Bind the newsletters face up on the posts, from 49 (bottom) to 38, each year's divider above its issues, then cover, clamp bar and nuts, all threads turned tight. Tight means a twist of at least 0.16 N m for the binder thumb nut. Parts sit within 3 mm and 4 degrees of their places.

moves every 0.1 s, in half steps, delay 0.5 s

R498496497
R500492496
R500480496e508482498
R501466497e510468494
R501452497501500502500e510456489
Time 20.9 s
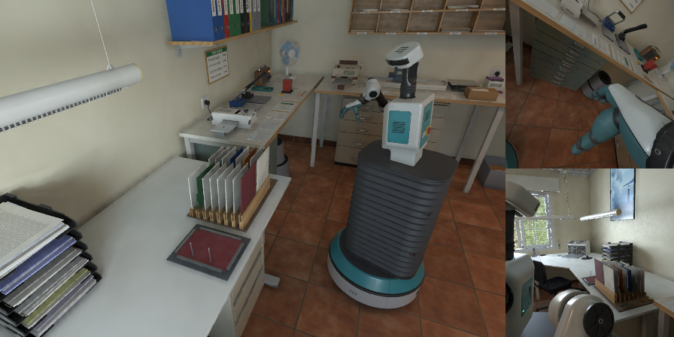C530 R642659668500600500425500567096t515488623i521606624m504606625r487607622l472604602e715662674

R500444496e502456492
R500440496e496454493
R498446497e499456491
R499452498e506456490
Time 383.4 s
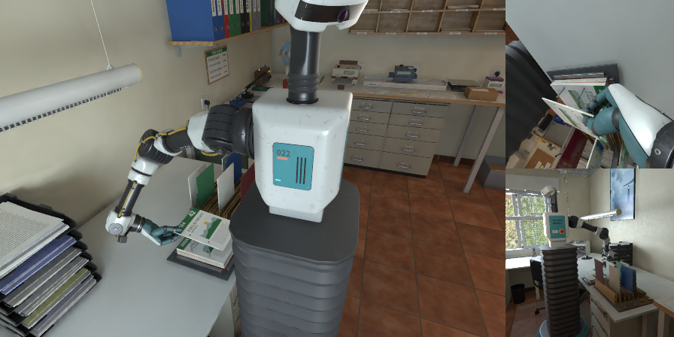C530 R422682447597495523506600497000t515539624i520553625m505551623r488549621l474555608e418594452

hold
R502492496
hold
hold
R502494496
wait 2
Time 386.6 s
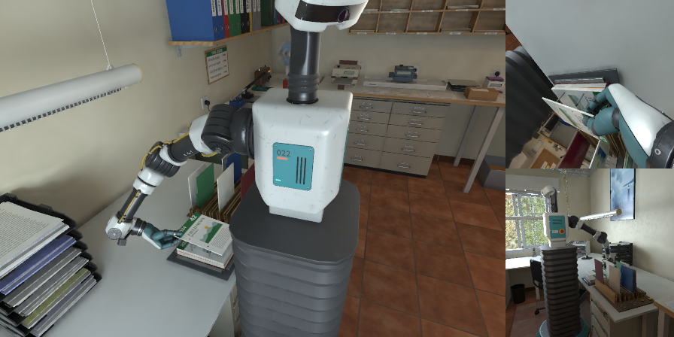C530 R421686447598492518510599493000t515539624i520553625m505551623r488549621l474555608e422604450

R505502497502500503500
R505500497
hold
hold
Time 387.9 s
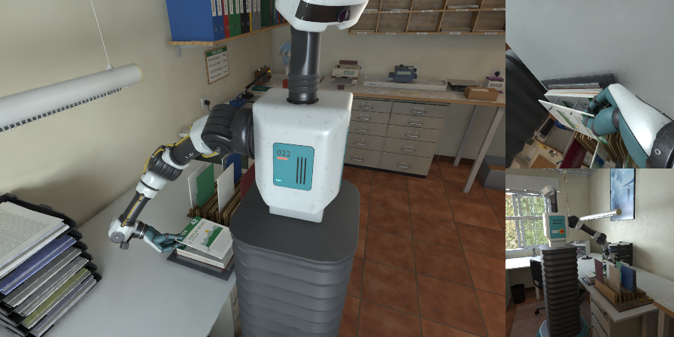C530 R421691447598498519503600494000t515538624i520552624m505550624r488549621l474555608e424606449

R504498495496500514500
R504498495498500508500
hold
R505496497
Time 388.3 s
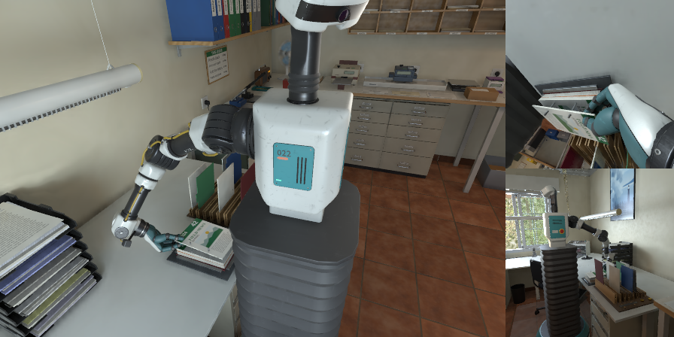C530 R421693447598510520492599493000t515538624i520551624m505551624r488550622l474555608e422598453

hold
hold
R502496496t500524490i499485493m500495497r500498499
R501496497t500508497i500495498m500498499r500499500
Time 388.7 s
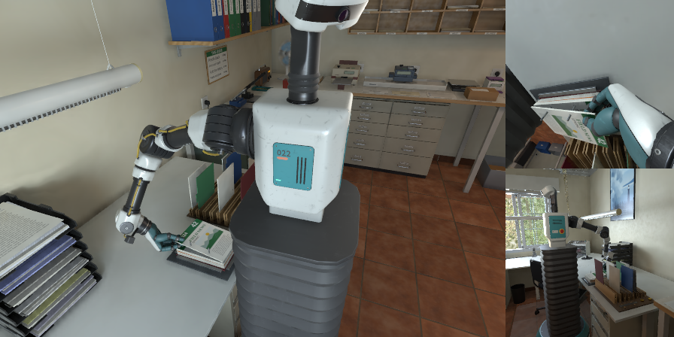C530 R421693447596520520482598490000t514538624i520551624m505551624r488550622l474555608e418590455

R496498500498500501500t500499500i499501500m500501500r500501500l500501500
R488498503t500497500i498503500m500503500r500503500l500503500
R476498507499500503500t499496500i499505500m500506500r500504500l500506500
R467496510499500503500t499496500i500507500m500509501r500511500l499506501
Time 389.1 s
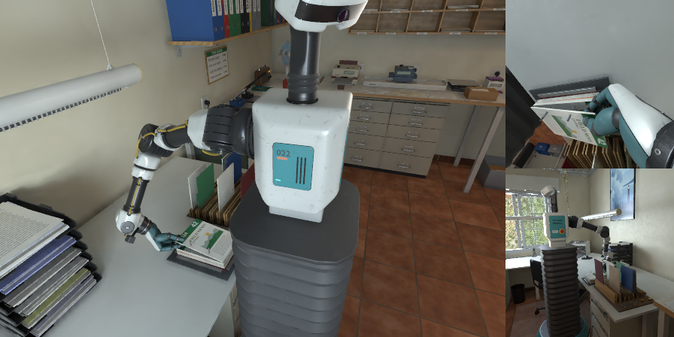C530 R421693447596520520481598490000t515538624i520552624m505551624r488550622l474555608e418589455

R463490508498498504500t500497500m499508501r500508499l499505501
R465482500495496503500m499504501r500507500
R478476474487490498500t501500500i501501500l500502500
R493472444480484493500r500501500l500501500
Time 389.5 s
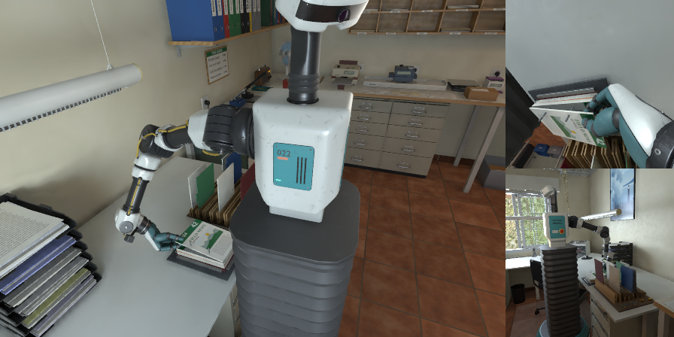C530 R420694447596521520480598490003t515535624i520554625m505553624r487552622l474557608e418590455

R512472407471476489500i500500501
R524472384462470487500
R533470367457464486500
R539464361454462485500
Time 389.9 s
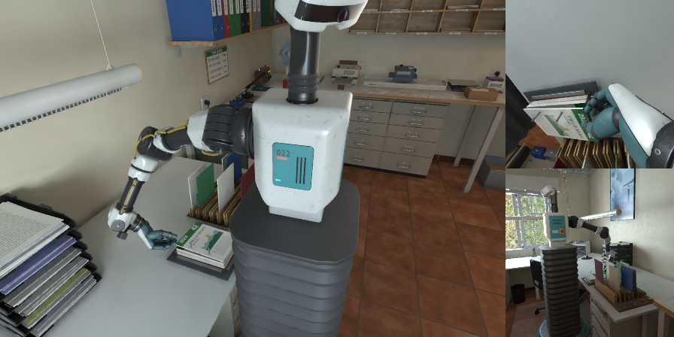C530 R412692448595524521479597487014t515532624i521561625m504561625r487561622l473563609e418591453

R540456363452458486500
R542448366451456487500
R541440373450456490500
R542434378451454492500
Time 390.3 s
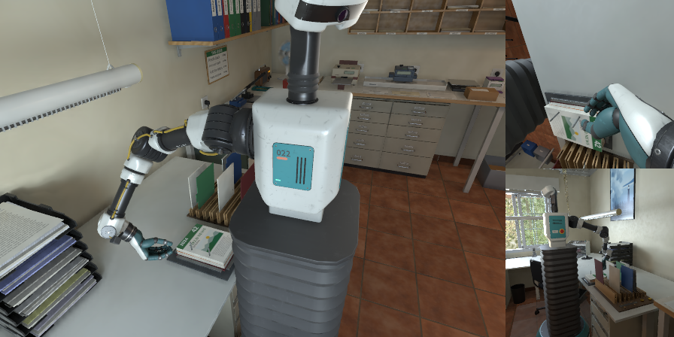C530 R414688431592523532490593464014t515532624i521561626m504561625r487561621l473563609e415590449

R539428389452452493500
R540422395451450496500
R540418407451450499500
R538418415452450501500
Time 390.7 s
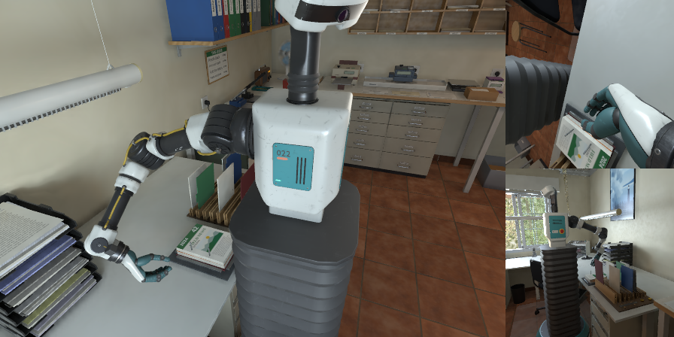C530 R421680405582528550513576436014t515532624i521561626m504561625r487561621l473563609e413593445

R538416422453448502500
R537414429454448504500
R533418441455450506500
R526422445453452507500
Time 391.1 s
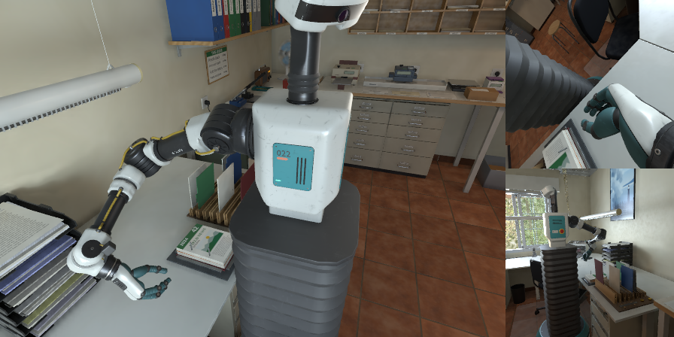C530 R428666384564545562539551423014t515532624i521561626m504561625r487561621l473563609e412596439

R504434444450456506500
R482448441446460506500
R449468437442466504500
R425482433439472503500
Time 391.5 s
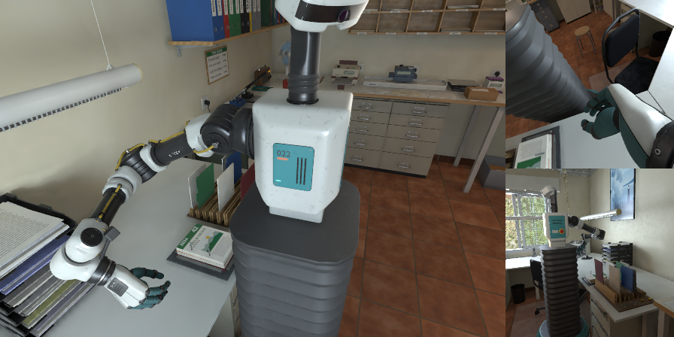C530 R434651369539567563565528429014t515532624i521561626m504561625r487561621l473563609e410597433

R404486429436476505500
R397484431433478509500
R392480436434480514500
R387476439435482520500
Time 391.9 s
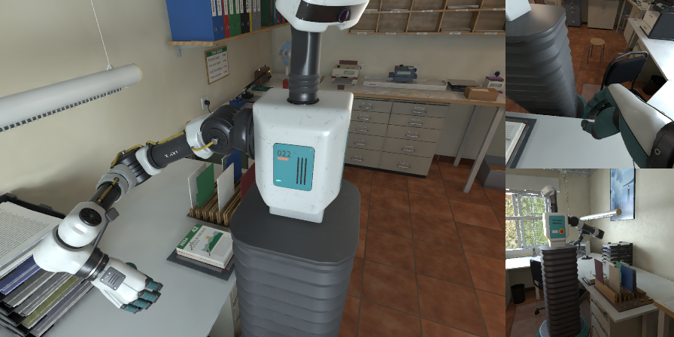C530 R432640357519588544583510445014t515532624i521561626m504561625r487561621l473563609e408597427

R386472444436482526500
R385468451438484529500
R396466461446486530500
R411466471456490528500
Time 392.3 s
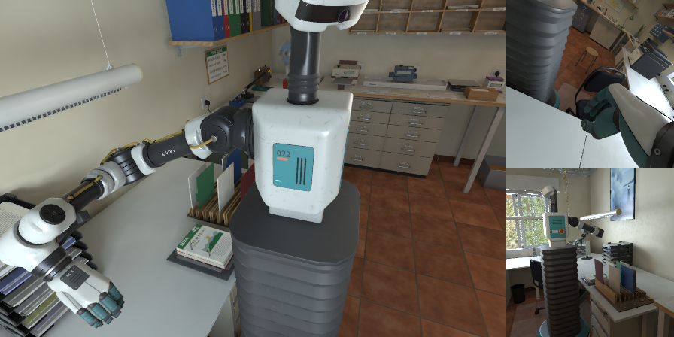C530 R413638343511599505591492459014t515532624i521561626m504561625r487561621l473563609e406593424

R435472480468492524500
R458480488478494518500
R480488493
hold
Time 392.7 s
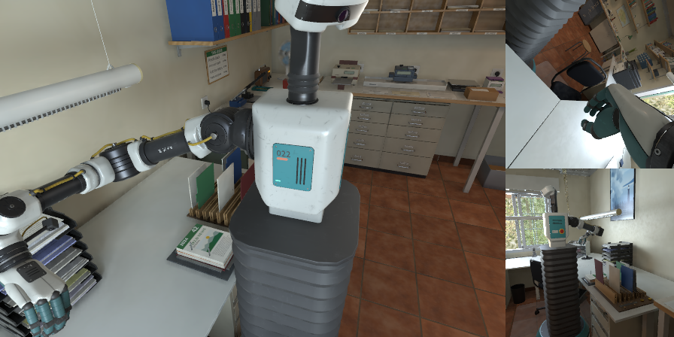C530 R389633331496593464596493473014t515532624i521561626m504561625r487561621l473563609e404589422

hold
R503498501
hold
B499500500
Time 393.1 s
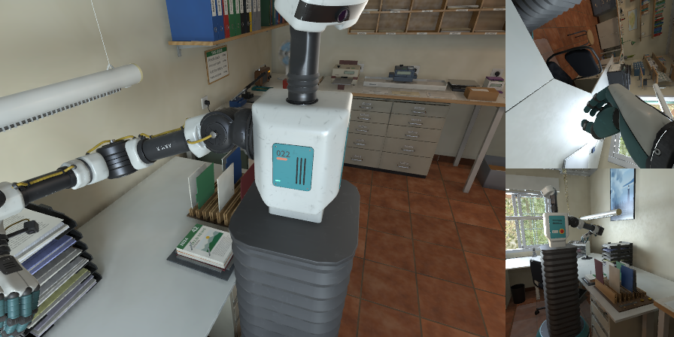C530 R376628326486582445598502478014t515532624i521561626m504561625r487561621l473563609e403587421

B494501499
B487503498
B480505498
B474506497
B467508496
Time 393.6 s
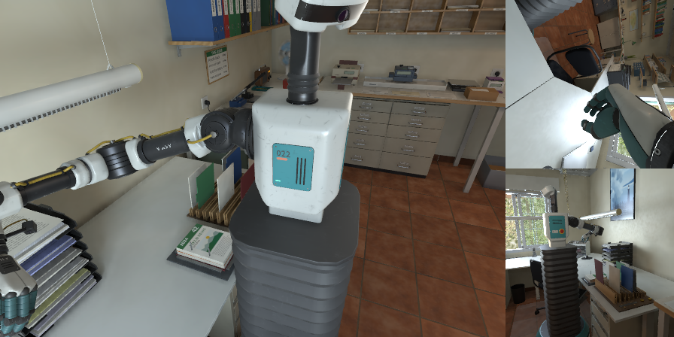C530 R376628326486582445598503479014t515532624i521561626m504561625r487561621l473563609e403587421

B460510495
B454511495
B449512494
B445513493
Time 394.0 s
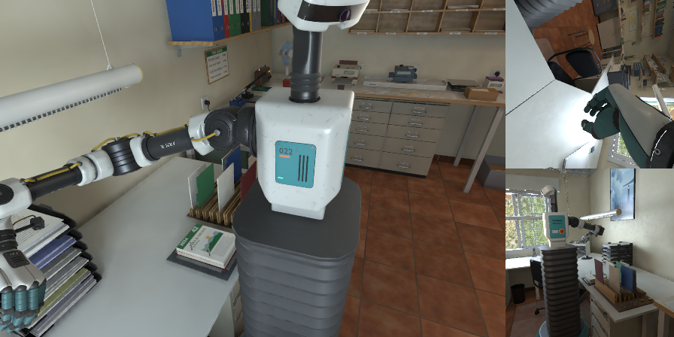C530 R379628332486582445598503478014t515532624i521561626m504561625r487561621l473563609e405586426

B441514493
B437515493
B434516492
B430517491
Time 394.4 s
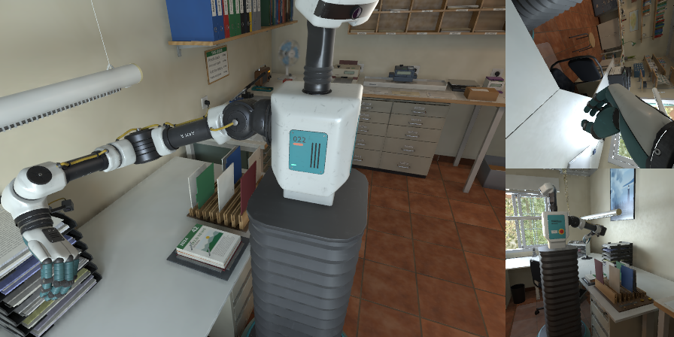C530 R387628349485582445597503477014t515532624i521561626m504561625r487561621l473563609e414586441

B429517492
B426518492
B427518491
B428517491
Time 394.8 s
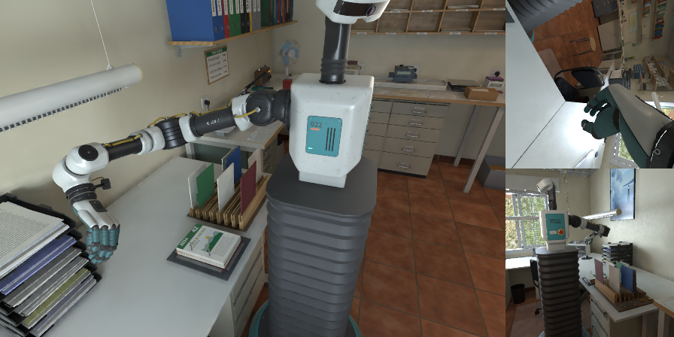C530 R400628374483582446597503475014t515532624i521561626m504561625r487561621l473563609e429587464

B428517491
B428517491
B429517492
B432516492
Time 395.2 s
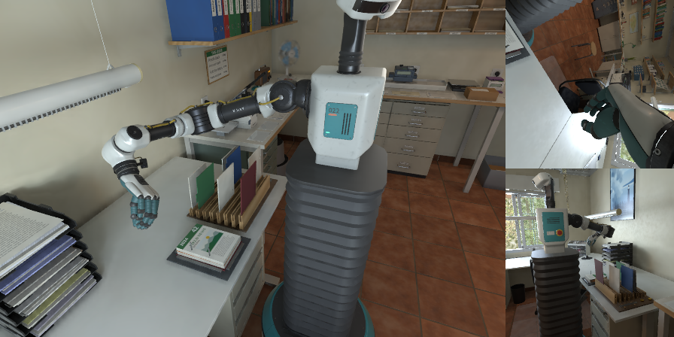C530 R417628403482582446596503472014t515532624i521561626m504561625r487561621l473563609e447587492

B437516492
B441515493
B443514494
B450511494
